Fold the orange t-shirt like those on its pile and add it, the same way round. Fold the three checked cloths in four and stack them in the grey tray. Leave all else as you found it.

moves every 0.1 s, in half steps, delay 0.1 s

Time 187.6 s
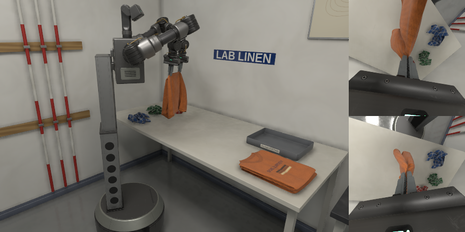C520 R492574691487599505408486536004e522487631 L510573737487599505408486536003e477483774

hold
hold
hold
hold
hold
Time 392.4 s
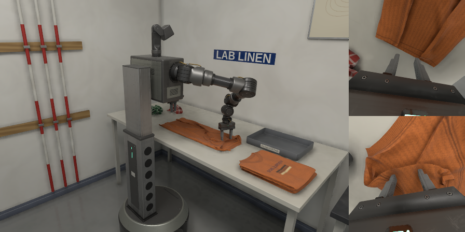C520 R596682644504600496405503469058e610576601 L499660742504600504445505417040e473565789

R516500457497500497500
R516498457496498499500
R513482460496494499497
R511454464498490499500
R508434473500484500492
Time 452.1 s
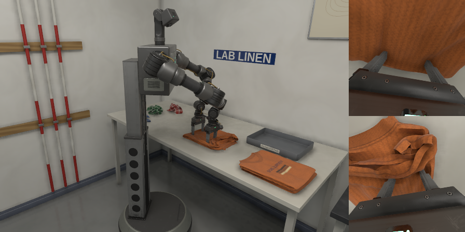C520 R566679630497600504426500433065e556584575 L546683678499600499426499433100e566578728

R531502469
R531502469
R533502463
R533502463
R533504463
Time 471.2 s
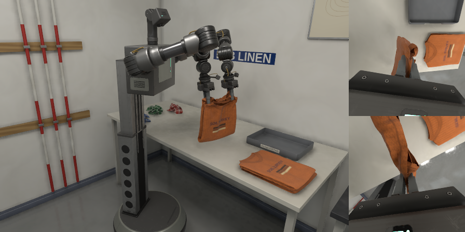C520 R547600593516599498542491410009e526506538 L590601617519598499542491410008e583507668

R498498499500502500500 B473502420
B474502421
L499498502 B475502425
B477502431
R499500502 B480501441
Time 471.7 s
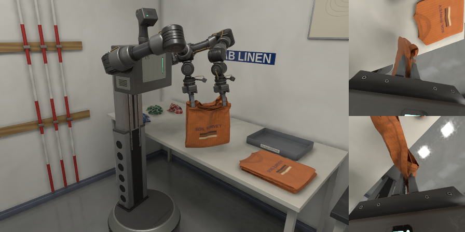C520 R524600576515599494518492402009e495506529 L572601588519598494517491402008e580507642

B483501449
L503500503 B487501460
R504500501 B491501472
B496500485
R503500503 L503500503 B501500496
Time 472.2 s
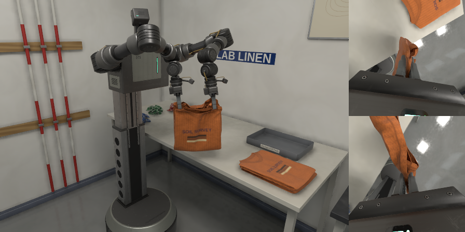C520 R507600569514599492501491400009e471506527 L557601573518598491501491400008e574507625

B509500499
B518500497
B527500495
L503504492502500501500 B535500493
B544500491
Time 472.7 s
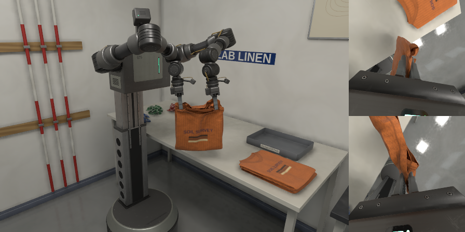C520 R511600565514599491500491400009e474506523 L560601568517598491500490400008e578507619

R502502494 L502502494 B551500490
L503500497 B557500489
R503500499500500500500 B562499488
B565499488
B569499489
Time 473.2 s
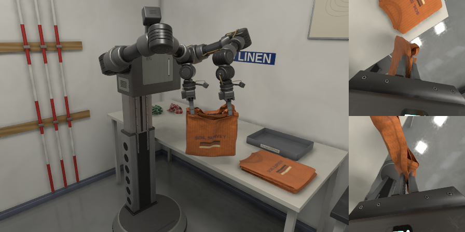C520 R526600542513599491496491400009e487506502 L575601543517598491496491400008e594507594

B572500490
B573499488
B571499488
B570499488
B567500491
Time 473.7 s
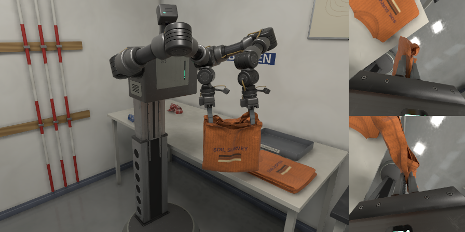C520 R545600511513599490492491401009e505506472 L595601510516598490492491401008e616507561

B563499490
B556499490
B551500491
B543500494
B535500494
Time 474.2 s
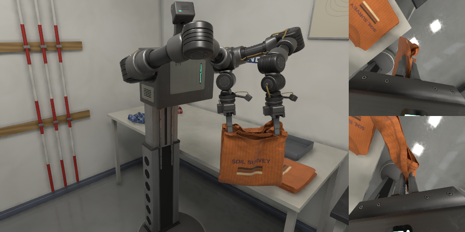C520 R561600484513599490489492401009e519506447 L611601481516598490489492401008e633507531

B526500495
R496498505 B518500497
B509500499
B502500504
B499500515
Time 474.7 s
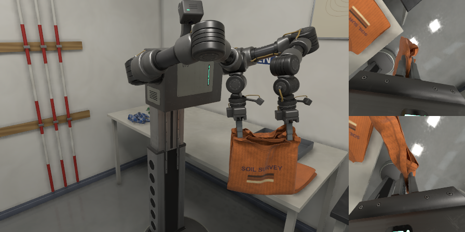C520 R567600472513599490488492401009e525506436 L617602469516598490487492401008e640507519

B499500528
L502500505 B500500540
R506500502 B500500550
L506502502 B500500560
B500500568
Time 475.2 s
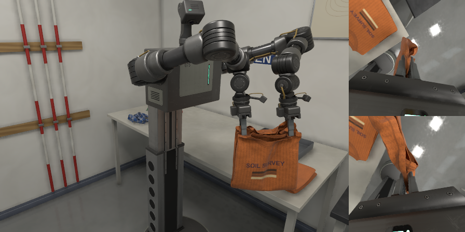C520 R575600480514599491498491400009e536506439 L624601482517598491497491400008e643507533

R499498504 B500500574
B500500579
L499498504 B500500583
R499498502500498500500 L501498503500498500500 B500500583
B500500584
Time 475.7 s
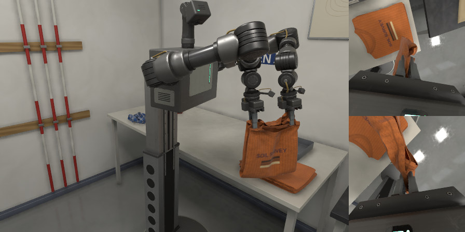C520 R593600503516599495526491404009e571506455 L639601520519598496526491404008e641507578

B500500580
B500500576
L496498499 B500500569
B500500562
R499500497 B500500552
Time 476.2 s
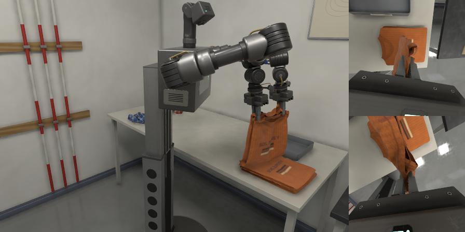C520 R603600528516599500552491415009e593506475 L643601557519598501552491415008e630507612

B500500543
B500500531
L499500496 B500500519
hold
R498500495
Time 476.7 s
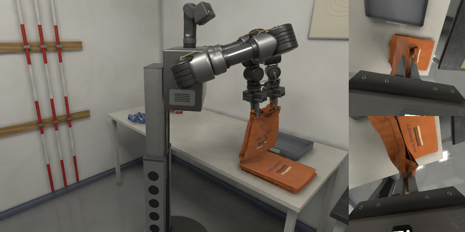C520 R605600540516599502561491421009e600506484 L642601573519598504561491421008e624507624

L499498496
hold
hold
hold
hold
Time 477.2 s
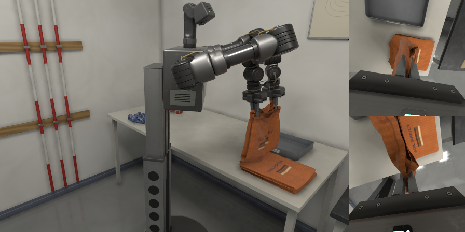C520 R605600539516599502561492422009e601506484 L642601572519598504561491421008e623507624

hold
hold
hold
hold
hold
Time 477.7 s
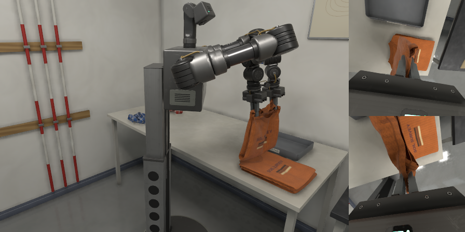C520 R605600539516599502561492421009e600506484 L642601572519598504561491421008e623507624

hold
hold
hold
hold
R507500494 L507500494
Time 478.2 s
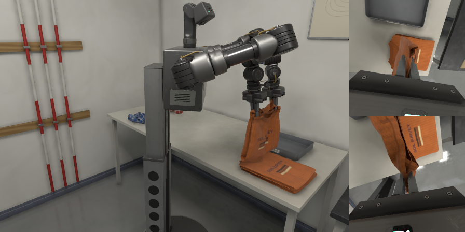C520 R605600539516599502561492421009e600506484 L642601572519598504561491421008e623507624

R515500488 L515500488
R530500477500498500500 L530500477501498498500
R544498467499496497500 L544498467
R559498456 L556498457499496496500
R565498449499496497500 L565498451
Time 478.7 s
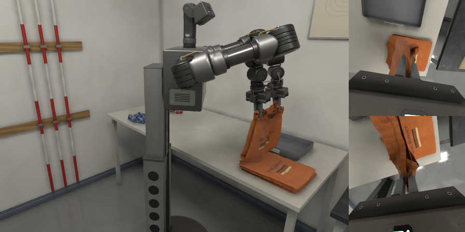C520 R611600535517599502562491422009e600507477 L648601568519598504562491422008e624508618

R568500448499496497500 L568500448499496496500
R564500449 L565500449499496496500
R561500450499496497500 L561498450499496496500
R556498450499496496500 L556498452499496496500
R549498452 L551498453499498496500
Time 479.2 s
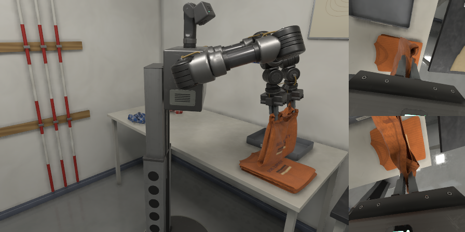C520 R626600523518598502564489424009e600508467 L663601556522598504564489424008e625512603

R546500451499498497500 L547500453499498496500
R545502453497500497500 L545500453
R542504454e495500479 L543504452497500497500
R542506456497500497500e495500479 L542508454497500497500
R541508458e496504482 L541510458
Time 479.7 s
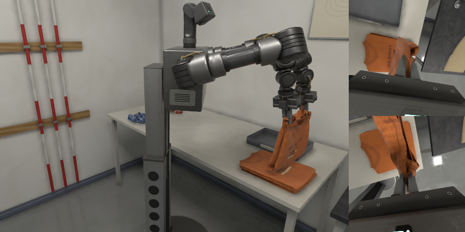C520 R636601512520598500564487425009e599509461 L673602545523597504564488424008e624515591

R539512459497500497500 L537512458497500497500
R537514458 L536514460
R533514461 L536516460498500495500
R532516465499500497500 L535516464
R529516468497500497500 L529516468
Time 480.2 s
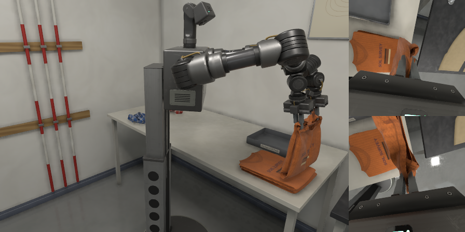C520 R645603502522598499564485425009e598511457 L682605535525597502564485424008e621523576

R522514474 L524514475499500497500
R515508482 L518510481
R508506490 L510504489
R504502495 L504502495
hold
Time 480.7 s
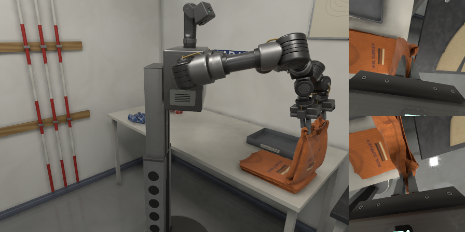C520 R650607497523597498564483425009e598514455 L687608530526596501563484424008e615533563

hold
hold
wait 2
R499498502
L501498503
hold
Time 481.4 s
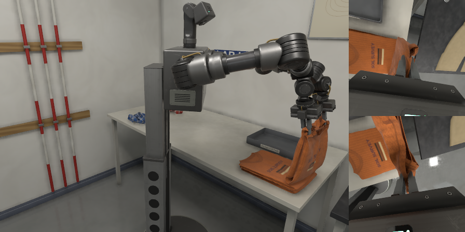C520 R650607496523597498564483425009e598514455 L687608529527596501563483424008e615534562

R499500502
hold
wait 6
R496500499 L496502499e507488509
R495504496 L494504498e505490508
R489508494 L491508495e505492508
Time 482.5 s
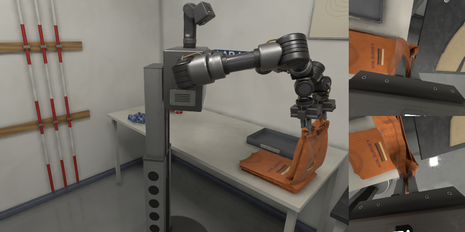C520 R650607497523597498564483425009e598514455 L687608529527596501563483424008e615534562

R488514493 L488514493498500499500e507500511
R484520498498500499500 L486522497
R485524505497500497500 L488524504496500499500
R479532518495500496500 L483530517497500497500
R475530527495500496500 L478530526495500496500
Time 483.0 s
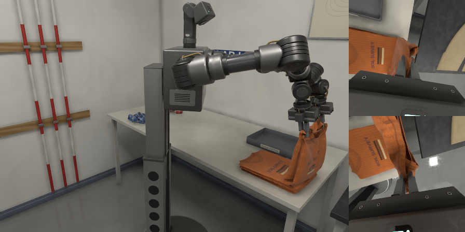C520 R647611496523597497563482425009e599516454 L685612529527596500563483424008e617533566

R470532536495500496500 L471530532495500496500
R467532537495500496500 L469530533493502495500
R465532536495500496500 L469532533495502496500
R466532534495500496500 L467532533495502496500
R465534536495500496500 L466534534497500497500
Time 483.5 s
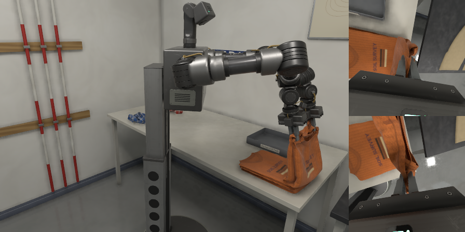C520 R641618503527596493562477425009e601521460 L679620536531595496561477424008e625530585

R465534536495502496500 L465532536495500496500
R464534540495502496500 L464534540495500496500
R464534540495500496500 L464534540
R462534539495500496500 L464536540496502499500
R464536536 L465536536495502496500
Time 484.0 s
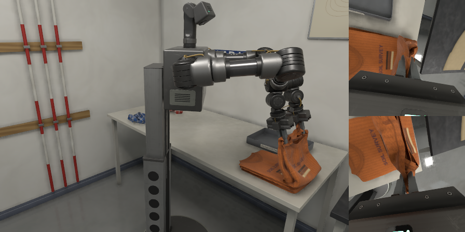C520 R632627513530595489561472426009e605528472 L670628545533594493560473425008e629534602

R464538536497500497500 L465536536
R465540536497500497500e505526557 L466538534497500497500
R465540536497500497500e503526556 L467540537
R467540537497500497500e502536554 L467540537496500499500
R468540535e498540546 L468540535
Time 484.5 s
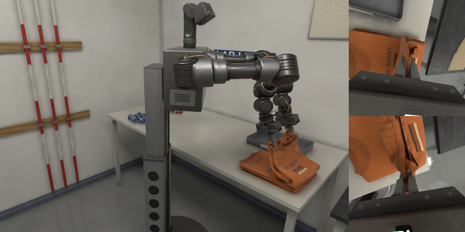C520 R624637522532594487560469426009e606535484 L662637554536593490559470425008e629539612

R466544534e497540548 L468542535
R469544533498500499500e495542547 L469544531499500497500
R467546533496500499500e493542553 L469546531
R469544531497500497500 L472546530497500497500
R472544530 L474542531
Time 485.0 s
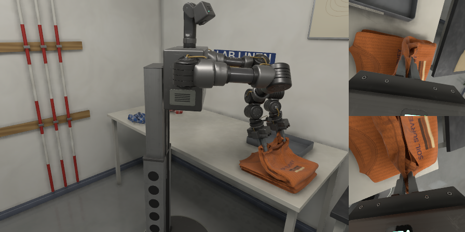C520 R617647530533593485560467427009e605545496 L655648562537592489558468425008e629546620

R473546526 L475544527e494530521
R476546525 L477544523
R479544522e489552517 L480544520e491538518
R480544520502500501500e487560506 L480544518501500503500e488546526
R480546518e487560502 L482544519e488546521
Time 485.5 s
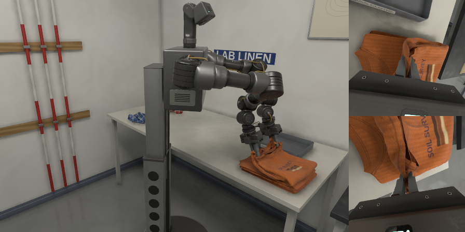C520 R611658537533593485559467427009e602557502 L650658568537592488558467425008e627555625

R483546517502500501500e486558497 L483544517501500503500
R486542516501500503500e484558496 L486540514502500501500
R487536512501500503500e487546495 L490534511
R491526507e491526501 L493526508502500501500
R493518506 L496518505
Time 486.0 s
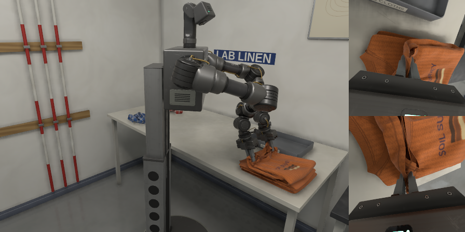C520 R608668540532594486560469426009e599569502 L646668571536593489558469425008e625562626

L497508503
R497504501
hold
R498502499502500501500
hold
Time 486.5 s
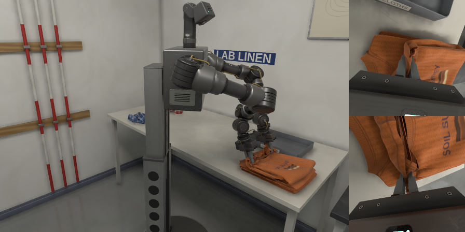C520 R607669541532594486560469426009e599569502 L646669572535593490558470425008e625562626

R500500500
hold
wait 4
R500502500500500500504
L500502500502498501500
R497502501503498503510 L499502502503498503507
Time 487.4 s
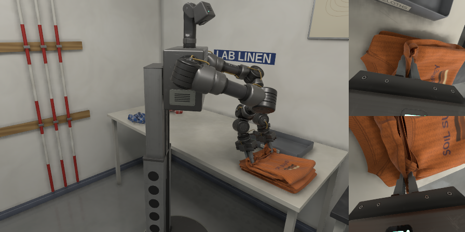C520 R608669541532594487560469426009e599569502 L646669572535593490558470425008e625562626

R497502503506498507505 L497502503505498504500
R496502505508498507511e503506474 L496502505506498507522
R493502508510498508500 L493504508510498508500
R488504510511498510526 L490504511511498510512
R486504514511498510500 L486504516511496510500
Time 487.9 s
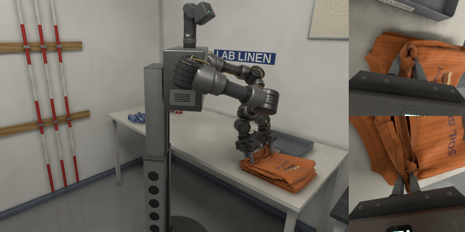C520 R606670542527596493562477425015e600570497 L645670574530595497561478424041e626562623

R483504517513498511527 L480504518511496510500
R479504522513498511500 L478504524513496511500
R476506525512498513523 L473506528513496511503
R473506528512496513500 L471506532513496511500
R471506532513496511500 L466508534512496513500
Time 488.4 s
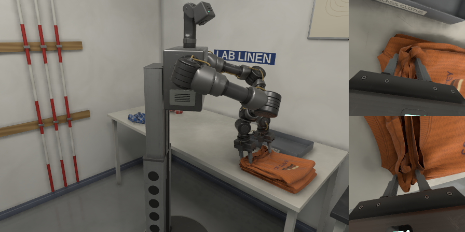C520 R602671547519598502565489425044e599571494 L640671578523597506565489425044e626562621

R469506533513496511500 L467506537512496513500
R469506533513498511497 L467506537513496511497
R468504535511498510509 L467504539513498511509
R465504536511498510500 L462504539511498510508
R465504536511498510500 L462504539509498510500
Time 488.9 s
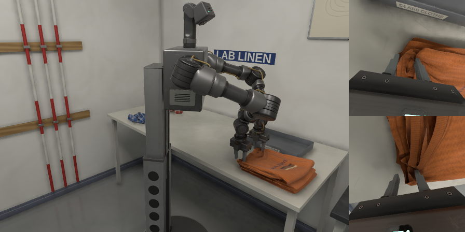C520 R594672555509599513567503426043e598575493 L632672588513598516567504426043e626563622

R468504535510498508497 L465504538510496508497
R474502529510498508500 L471504532510496508500
R479498522510498508500 L478498524510496508500
R490482511 L489482513506498507500e505484493
R494460504503500503500 L495460502
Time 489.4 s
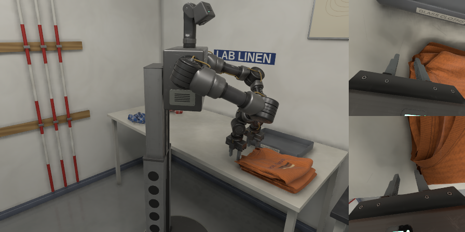C520 R589672562503598520568513427040e597578493 L626672595507597523568512428040e625564623

R500436500 L500438500
R501424498 L500424500
R507424492497500497500 L507422494499502497500
R513432483493500495500 L513430483495502496500
R523436472491502495500 L524436470494502493500
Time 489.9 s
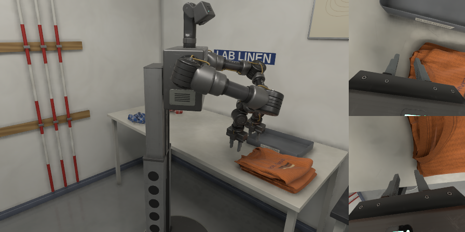C520 R590656561504598519568511427040e601567492 L626656594508597522568511428040e628551625

R534438459491502495500 L534438459492502493500
R547438447492502493500 L545440446494502493500e509448476
R553442436492500493500 L551442436492502493500
R554448435494502493500 L552448434494502493500
R548458439493502495500 L550456439495502496500
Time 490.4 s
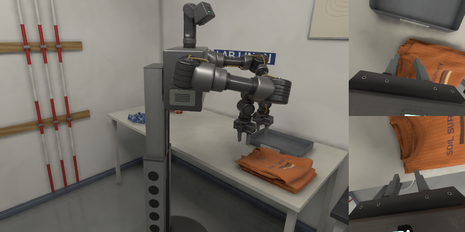C520 R600642548510599513567503426040e605553484 L636642581514598516567503426040e629541620

R538470454495502496500 L538468454495502496500
R526480471 L526480471
L511490487
R503496497498500499500
hold
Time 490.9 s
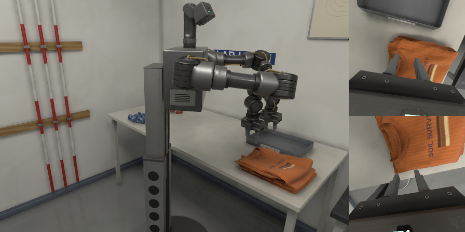C520 R605637541511599511566500425040e605548478 L642637574515598514567500426040e629538616

hold
hold
hold
R501502498 L500502500
hold
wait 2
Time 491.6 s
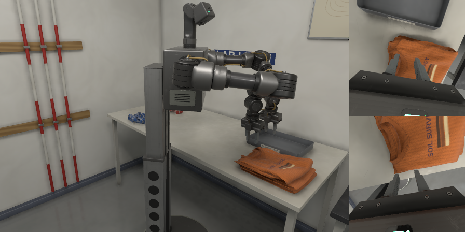C520 R605638541512599510566500425040e605548478 L642638574515598514567500425040e629538616

hold
B500500493
B500500481
L499500497 B500500465
R499500496 L500500494 B500500451
B500500439
L498498493 B500500431
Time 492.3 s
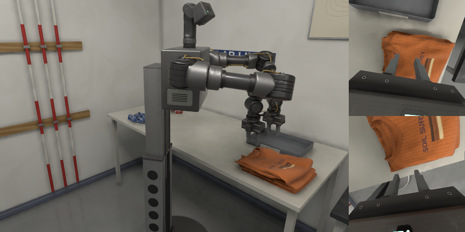C520 R604638531513599509558500419040e595548466 L644638560517598512558500419040e637538599

R499500497 B500500424
B500500422
B500500422
L500500500 B500500425
B500500431
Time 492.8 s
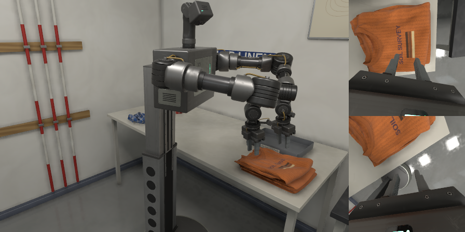C520 R596638507514599506537500407040e574548448 L642638526519598508537500407040e644538569

B500500440
B500500450
B500500464
L501500504 B500500479
L502500505 B499500492
